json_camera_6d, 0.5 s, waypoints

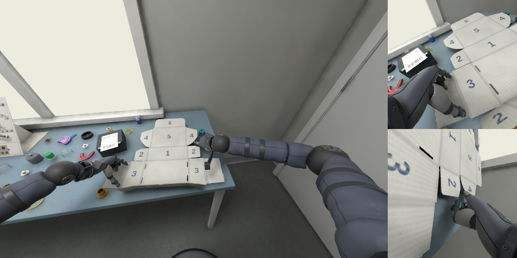R 89 104 716, 38 36 85, -80 -34 50, 0, tips 30 83 87, 27 143 97, 5 41 64, -10 37 59, -21 38 55. L -331 203 592, 31 72 62, 5 64 -76, 63, tips 16 6 124, 15 -100 125, 6 -43 74, -10 -41 66, -22 -40 59. Base. Camera 551, 0 -76 -65
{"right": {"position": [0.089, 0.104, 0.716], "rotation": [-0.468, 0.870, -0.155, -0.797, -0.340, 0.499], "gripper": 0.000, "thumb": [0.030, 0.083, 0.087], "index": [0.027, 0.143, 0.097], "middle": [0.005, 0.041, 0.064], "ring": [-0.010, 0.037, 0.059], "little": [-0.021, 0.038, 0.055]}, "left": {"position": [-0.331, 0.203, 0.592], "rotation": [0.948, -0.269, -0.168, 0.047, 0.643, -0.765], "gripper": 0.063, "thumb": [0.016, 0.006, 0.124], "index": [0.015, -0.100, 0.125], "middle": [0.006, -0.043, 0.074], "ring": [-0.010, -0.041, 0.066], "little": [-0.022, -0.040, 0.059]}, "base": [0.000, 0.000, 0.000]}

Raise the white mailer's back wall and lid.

{"right": {"position": [0.070, 0.089, 0.732], "rotation": [-0.459, 0.828, -0.323, -0.886, -0.402, 0.229], "gripper": 0.000, "thumb": [0.030, 0.083, 0.087], "index": [0.028, 0.147, 0.092], "middle": [0.005, 0.041, 0.064], "ring": [-0.010, 0.038, 0.059], "little": [-0.021, 0.038, 0.056]}, "left": {"position": [-0.330, 0.224, 0.607], "rotation": [0.949, -0.266, -0.170, 0.046, 0.648, -0.760], "gripper": 0.048, "thumb": [0.006, -0.010, 0.125], "index": [0.016, -0.093, 0.126], "middle": [0.006, -0.043, 0.074], "ring": [-0.010, -0.041, 0.066], "little": [-0.021, -0.040, 0.059]}, "base": [0.000, 0.000, 0.000]}
